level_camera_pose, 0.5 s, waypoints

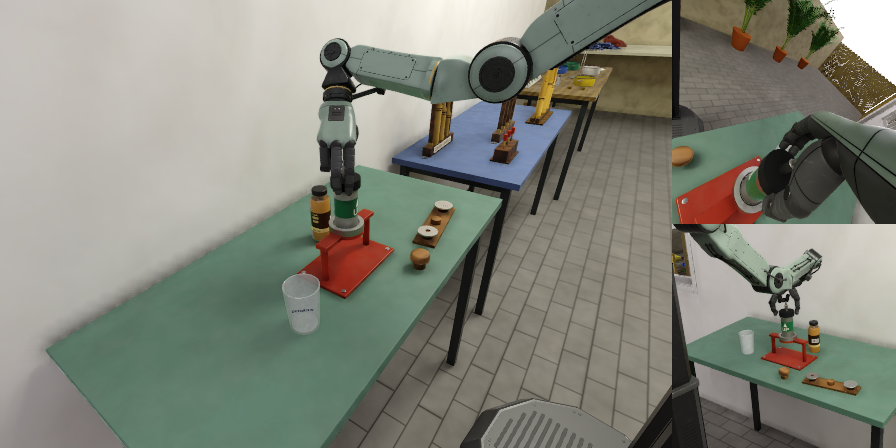R 9 341 762, 0 100 0, -11 0 -99, 75, tips 20 9 149, 31 103 150, 8 103 150, -13 49 80. Camera 1401, -2 52 86, 100 3 0
R502585440500600500489500401075t500500500i500500500m500500500r500500500

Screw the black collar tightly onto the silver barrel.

R503585440500600500497500400075i500499500m500499500
